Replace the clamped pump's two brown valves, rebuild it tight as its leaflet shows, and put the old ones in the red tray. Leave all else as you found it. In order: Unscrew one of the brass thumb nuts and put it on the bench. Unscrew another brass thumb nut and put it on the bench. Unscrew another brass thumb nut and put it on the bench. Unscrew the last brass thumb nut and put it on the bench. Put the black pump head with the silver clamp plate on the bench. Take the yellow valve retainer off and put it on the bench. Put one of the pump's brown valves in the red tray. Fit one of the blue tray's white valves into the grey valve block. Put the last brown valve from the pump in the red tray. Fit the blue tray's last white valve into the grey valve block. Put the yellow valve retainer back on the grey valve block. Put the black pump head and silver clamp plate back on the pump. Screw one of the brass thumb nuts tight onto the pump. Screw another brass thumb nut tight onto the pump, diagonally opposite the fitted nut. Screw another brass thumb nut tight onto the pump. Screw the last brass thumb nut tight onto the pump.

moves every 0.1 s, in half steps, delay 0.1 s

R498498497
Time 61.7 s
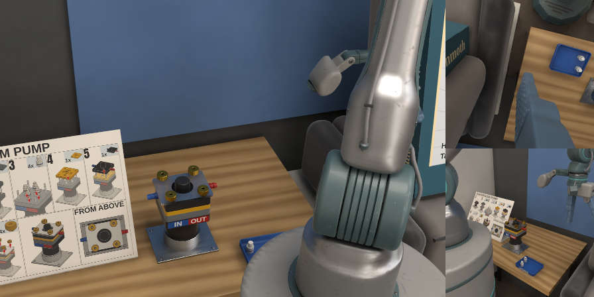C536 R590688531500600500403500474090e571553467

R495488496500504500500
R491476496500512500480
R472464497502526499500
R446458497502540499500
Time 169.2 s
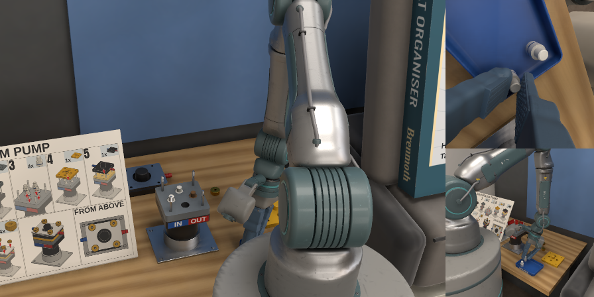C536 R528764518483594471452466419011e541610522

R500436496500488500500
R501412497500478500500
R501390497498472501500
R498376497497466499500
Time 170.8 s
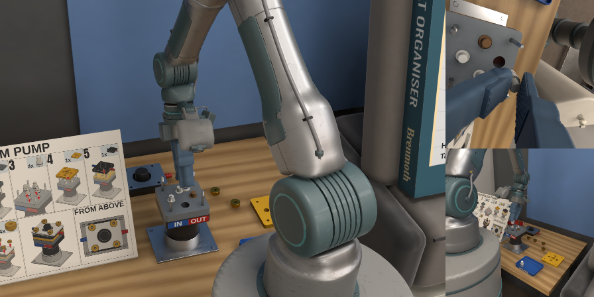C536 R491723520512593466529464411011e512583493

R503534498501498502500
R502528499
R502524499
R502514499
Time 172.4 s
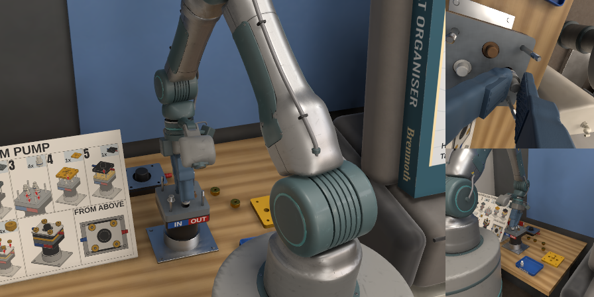C536 R491732520512593466531464412011e509589498

R501502497506500501500
R502504499
R502504499
R503508501
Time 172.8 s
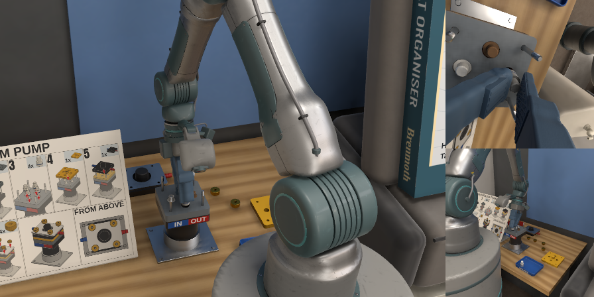C536 R491733520511594468531466411011e509589497

R502508499
R502508499
R502508499
R502510499
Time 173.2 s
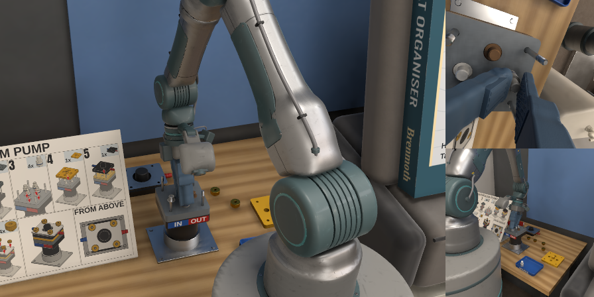C536 R491735520511594468531466411011e508590499

R502510499
R501510497
R502508496
hold
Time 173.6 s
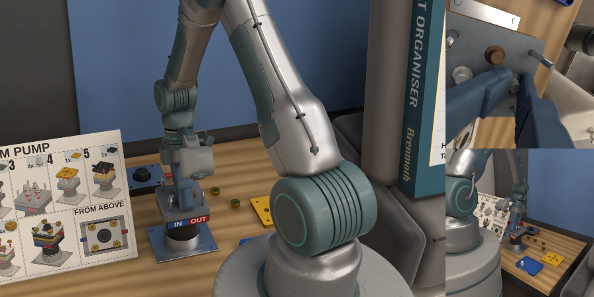C536 R491738520511594468531466411011e507592500

hold
R503500498500500500506
hold
hold
hold
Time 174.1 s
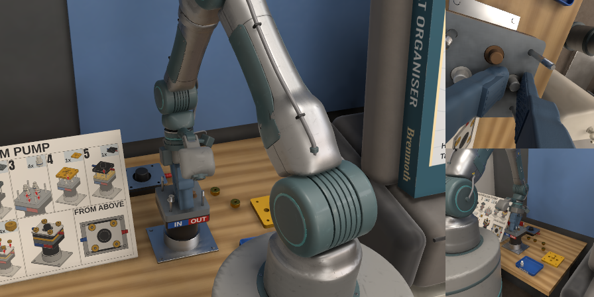C536 R491737519511594468531466411016e507592500

hold
R502498499
R502494499
R502482499500504500500
R502468496500510500500
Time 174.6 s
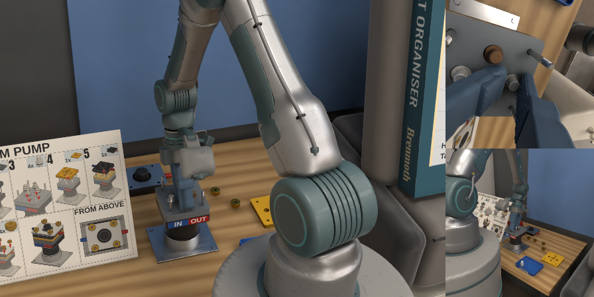C536 R491737520511594468531466411017e507592500

R502458496500532500500
R501452497500558500500
R499444503500582500500
R502440511499600503500
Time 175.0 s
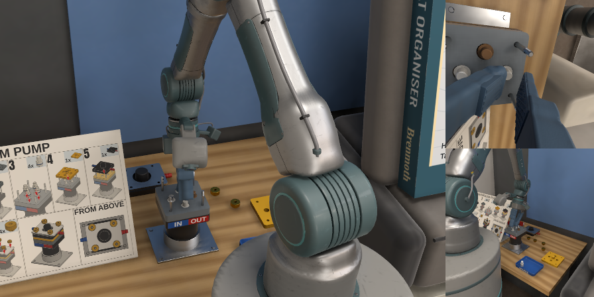C536 R491729519504594467509467406017e512586497

R511454528499608503500
R519478545499610503500
R516506544499604503500
R512526533499592503500
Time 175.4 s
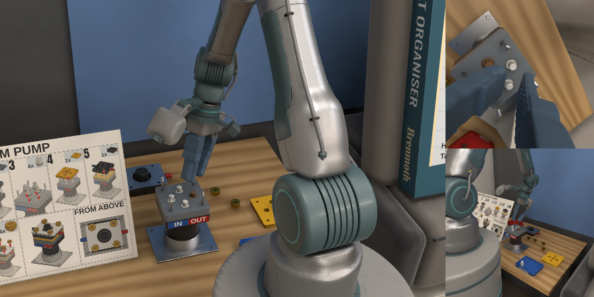C536 R493720525479594474440466427017e524579493

R505534516501568502500
R500534504500542500500
R499530498502518499500
R501524497503506501500
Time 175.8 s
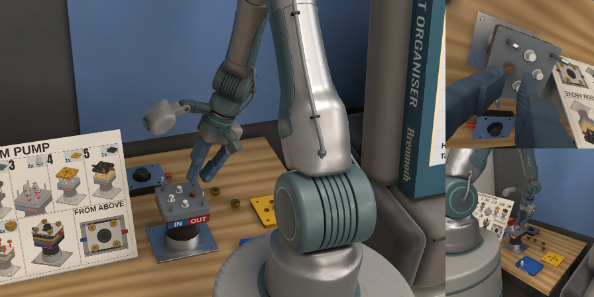C536 R494727530468594487412466467017e527581497

hold
R501502497
R501498497500498500500
hold
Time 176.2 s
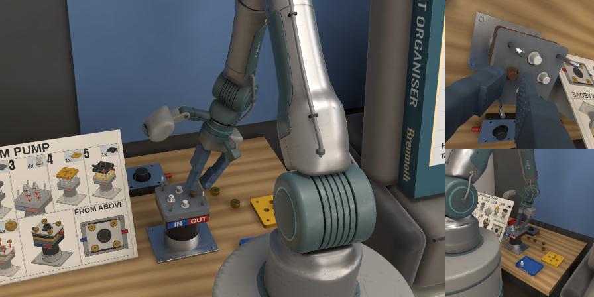C536 R494731530468594489411466470017e527583499

hold
R499506498
R498514497
R495518496
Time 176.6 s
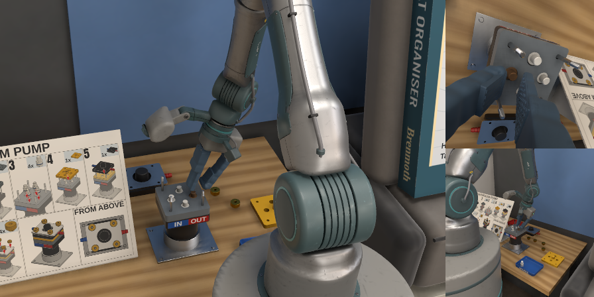C536 R494731530468594489411466469017e527583499

R495518496
R495516496
R496512498500500500497
R498510497
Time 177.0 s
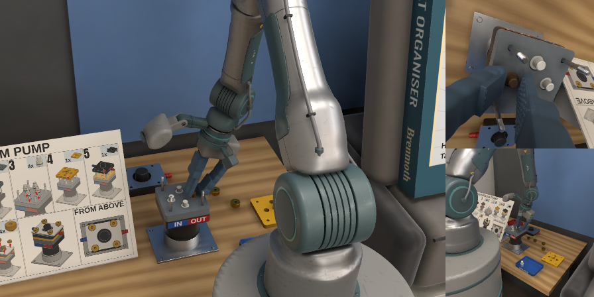C536 R493735530468594488411466469017e525586502

R501506497
R502504499
R502502499
hold
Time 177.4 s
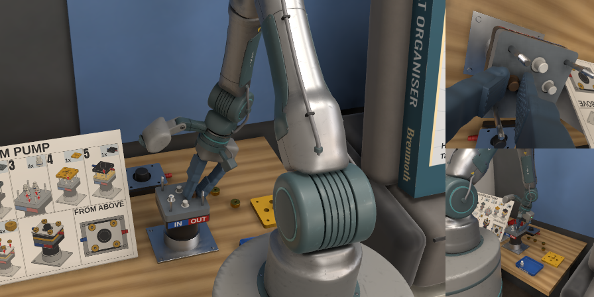C536 R493737530468594488411466469014e524588503

hold
R501500497501500502496
hold
R501500497500500500500
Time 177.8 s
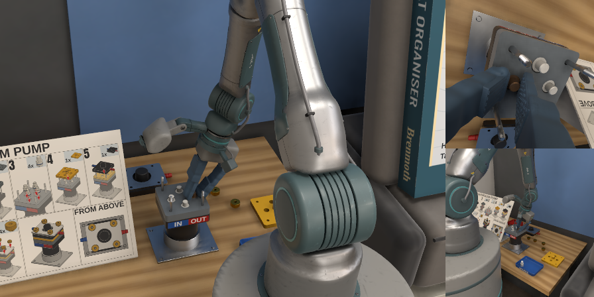C536 R493738530468594489411466469013e524588503

hold
R501500497500500500497
hold
hold
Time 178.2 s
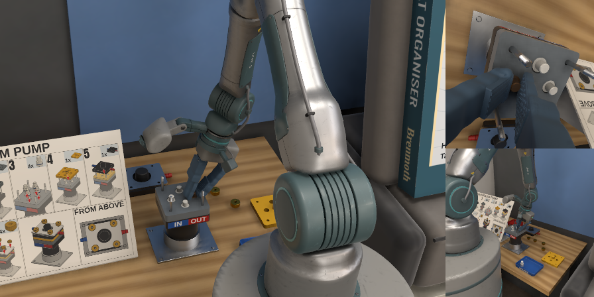C536 R493738530468594489411466469010e524588503

hold
R501486497
R501468497
R501450497
R502438496
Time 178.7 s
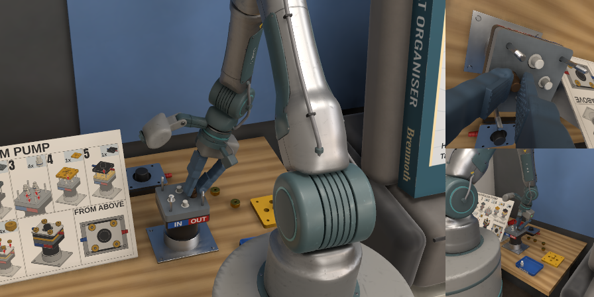C536 R493733530468594489411466469010e525585501

R502414496500498500500
R499392498
R488382503500496500500
R471388514
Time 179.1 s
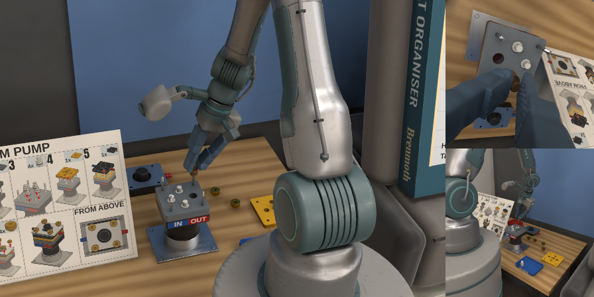C536 R492714530467594489412466468010e529574489

R441408531497496499500
R415430545497496499500
R397456554498496501500
R389472557
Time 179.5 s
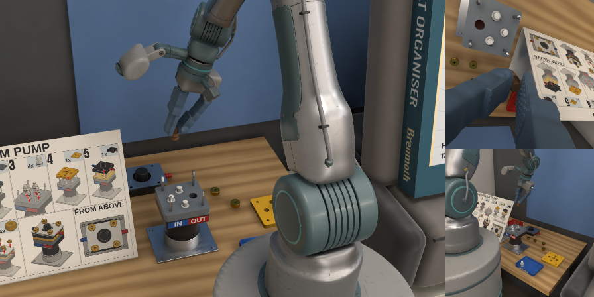C536 R478696538468594488412466466010e527569480

R389484557501496502500
R389492557501496502500
R387498558
R389506560499498503500
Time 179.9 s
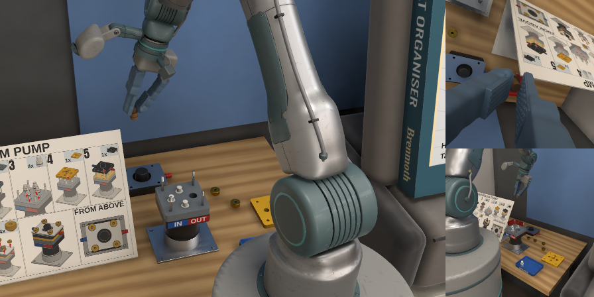C536 R454694550469594486413466464010e516578488

R392518557500496504500
R395534555502496503500
R405558549502496503500
R418580543
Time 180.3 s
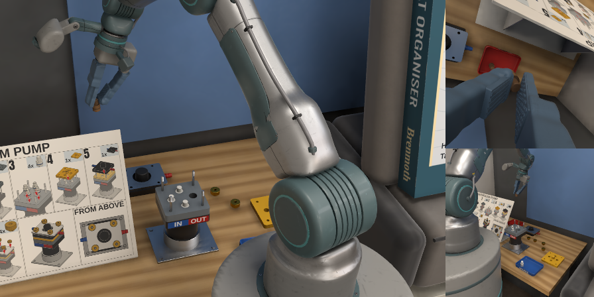C536 R429701564469594485414466461010e499600501

R440600532500498504500
R461614520502496503500
R482622509
R495626503502498503500
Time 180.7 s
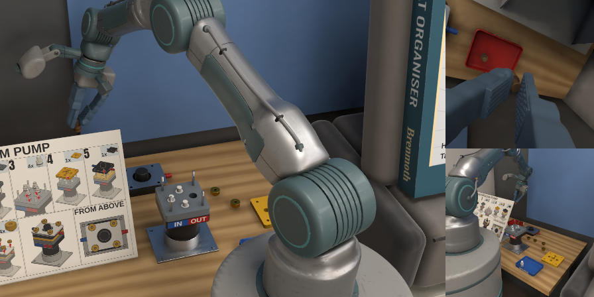C536 R420722569469594484415465459010e492617508

R500626500
R502626499501498502500
R503614498501498502500
R503596498501498502500
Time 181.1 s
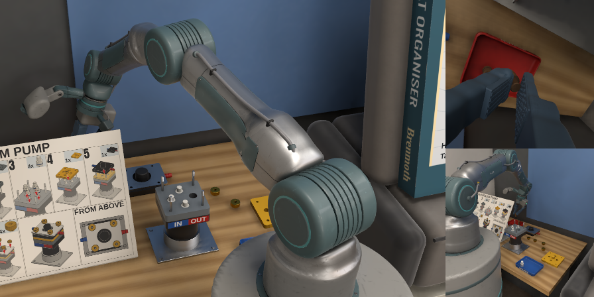C536 R419748569469594484416465458010e488635512

R503564498
R503538498
R502514499501500502500
R503504498
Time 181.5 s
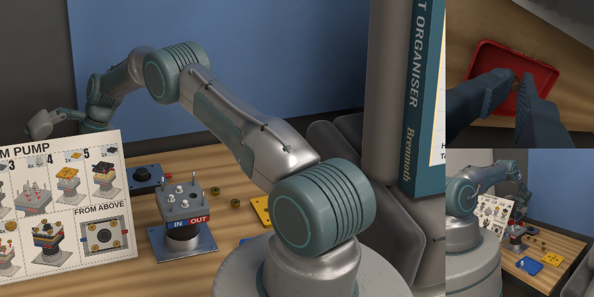C536 R419761569469594484417465458010e487647514

hold
hold
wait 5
R503504498
R503512498
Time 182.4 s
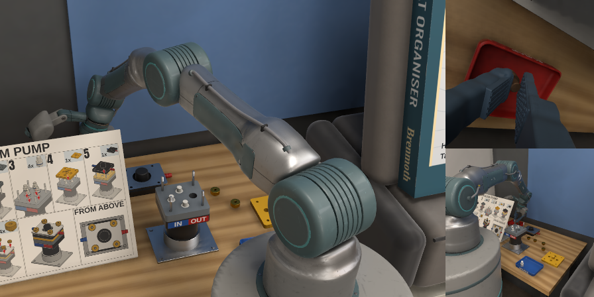C536 R419761569468593484417464458010e487648514

R505516497
R502514496
R503510498
R502506499
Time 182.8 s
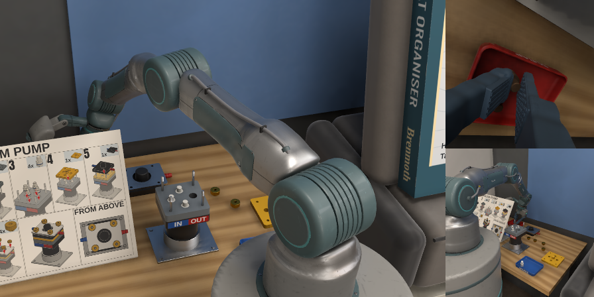C536 R419765569468593484417464458010e487651514

hold
hold
hold
R502496496500500500508
hold
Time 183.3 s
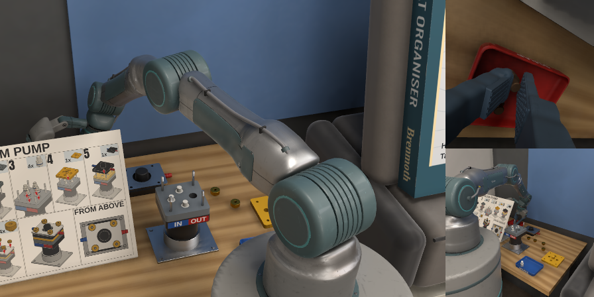C536 R419766569468593484417464458010e487652514

hold
hold
hold
R501496497
R500486496
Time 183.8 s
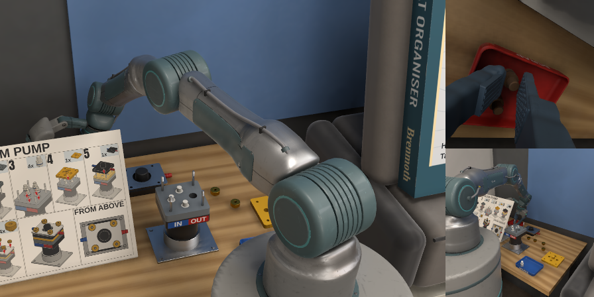C536 R419766569468593484417464458018e487652514

R501474494
R502456496500498500500
R503442498500496500500
R503424498500492500500
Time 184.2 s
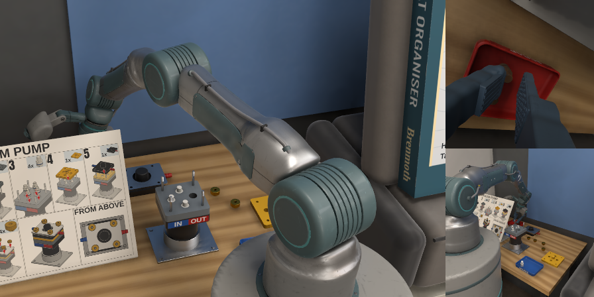C536 R419760568469593483417464457018e487648514

R505400497500488500500
R505380497500486500500
R504372495500484500500
R507372493499484498500
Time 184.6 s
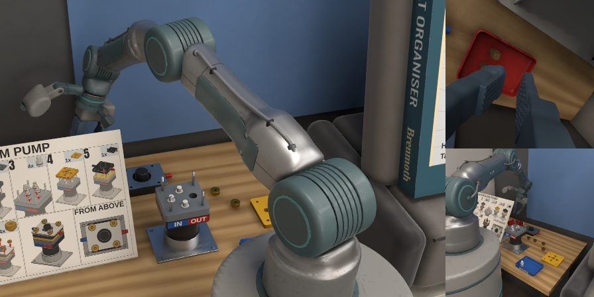C536 R419739568470593481421464450018e488634512

R515372490499482498500
R532378484500480500500
R555388472498480501500
R577406460497480499500
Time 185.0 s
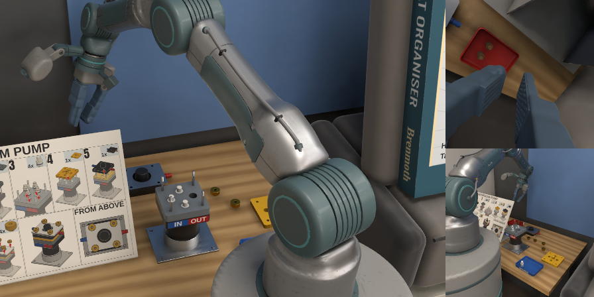C536 R423713566472594478429465439018e492618508

R595428451499478498500
R606450446499478498500
R613470442499480498500
R616484440498482497500
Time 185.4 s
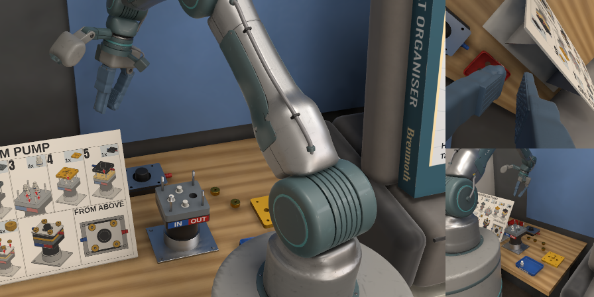C536 R443699556476594475439465429018e502596501

R617494442498484497500
R617498442499484498500
R619500441499484498500
R619500441499484498500
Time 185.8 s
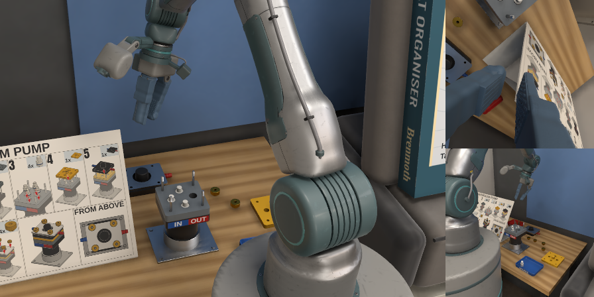C536 R467698544479594472447465422018e514582493

R619500441498484497500
R617500442498482497500
R616498440499482498500
R617502442499484498500
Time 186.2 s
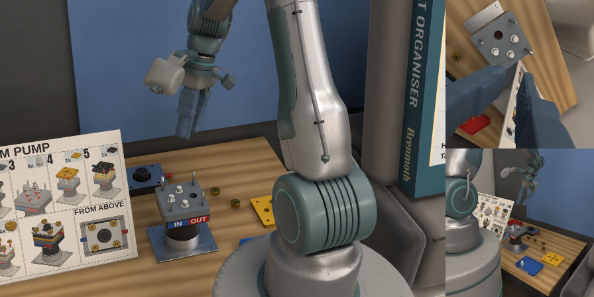C536 R491698532483594470457465417018e526573486

R617506442498484497500
R615518443498482497500
R609534444499480498500
R600556448501478497500
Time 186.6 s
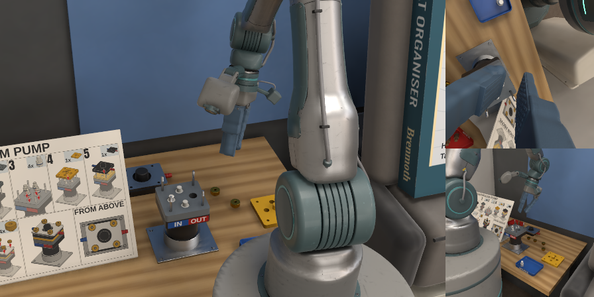C536 R515701520487594468468465412018e536568480

R588578456501478497500
R568598466501478497500
R549612476498480497500
R530620483501480497500
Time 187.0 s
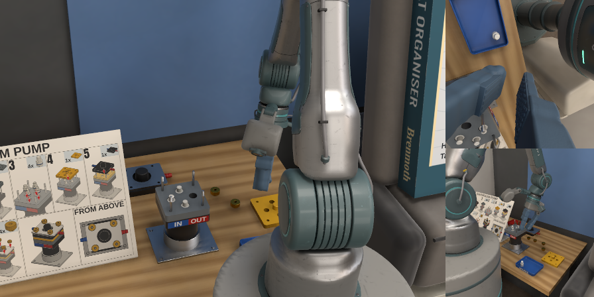C536 R532719512492594466482466408018e541571487

R515622490501482497500
R507618496502484499500
R502612499502486499500
R501592497502488499500
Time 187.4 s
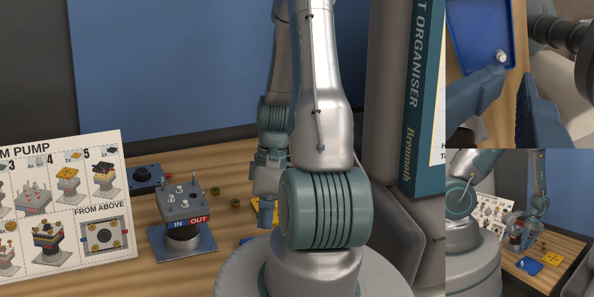C536 R535745510497594465494465407018e540589507

R501562497502492499500
R501534497
R499512498503498501500
hold
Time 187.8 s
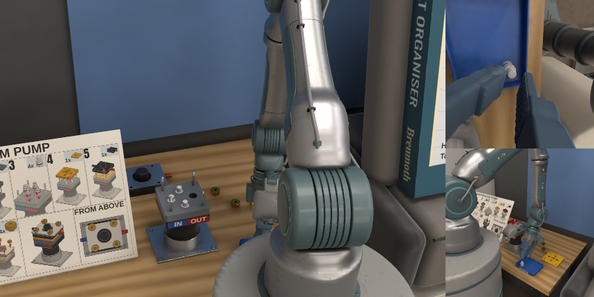C536 R536757510499594465498465406018e538602517

hold
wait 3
R497500499
hold
hold
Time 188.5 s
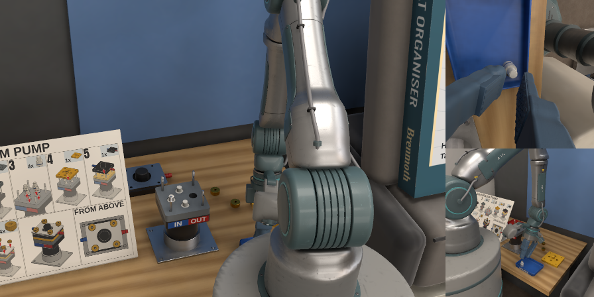C536 R535757510499594466499466406018e537602517

hold
R501508494
R501518490
R500524488
